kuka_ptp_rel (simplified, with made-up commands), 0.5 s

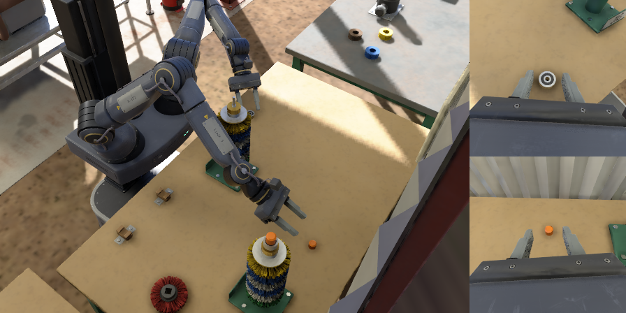R joints -40 63 -52 83 -55 -17 -106, 727 -94 805, 83 13 -54, 16 -99 0, 52. L joints 117 67 96 143 106 -34 -20, 326 251 752, 60 -49 -63, -63 -77 0, 49. Torso joints 345. Base. Camera 971 -731 1894, -37 52 -77, 81 59 0

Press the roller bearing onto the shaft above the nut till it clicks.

L: PTP_REL {A1 -1.66, A2 0.08, A3 -3.90, A4 -0.07, A5 -4.34, A6 2.08, A7 1.95}
